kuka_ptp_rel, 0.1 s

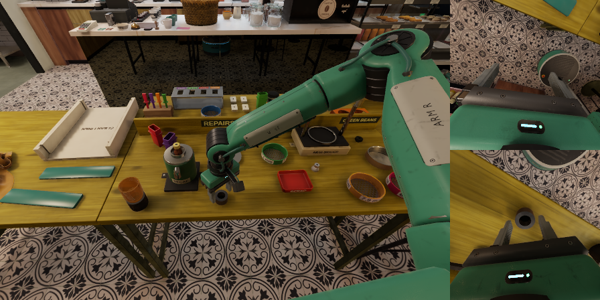R joints 106 21 -124 112 -84 58 54, 488 -61 37, -1 1 -100, -51 86 1, 58. L joints -53 84 79 112 96 -115 17, 379 570 274, 0 0 -100, 0 -100 0, 110. Torso joints 582. Base. Head -10 44. Camera 135 -12 577, 71 -12 -70, -17 -99 0

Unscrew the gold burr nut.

R: PTP_REL {A1 1.69, A2 0.77, A3 1.06, A4 0.59, A5 1.82, A6 1.30, A7 2.69}
R: GRIP(34.9)
